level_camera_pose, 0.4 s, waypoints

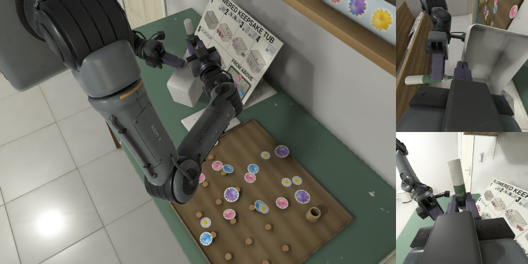R -24 631 823, -36 -5 93, 92 -18 35, 21. L -69 703 803, 88 5 -48, 9 96 26, 2. Base. Camera 923, -1 81 59, 100 1 0
R494658456464495593592482535021 L483676451588505452509596526002 B500500500

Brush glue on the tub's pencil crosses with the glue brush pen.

R490660444464495593592482535000 L483676451588504452510596527000
